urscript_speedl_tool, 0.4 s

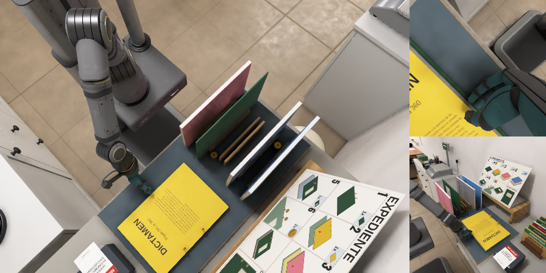R -187 954 113, 62 48 -62, -35 88 33, 10, tips 11 26 103, 19 48 104, 4 49 103. Base. Camera 1833, 0 95 30, 100 0 0

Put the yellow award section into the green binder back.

speedl(in_tool([-0.001, -0.002, -0.004, 0.00, 0.00, 0.00]), a=5)
rq_move(185)
set_thumb([0.001, -0.010, 0.002])
set_index([0.000, 0.013, 0.000])
set_middle([0.002, 0.019, 0.004])
set_base([0.000, 0.000, 0.000])
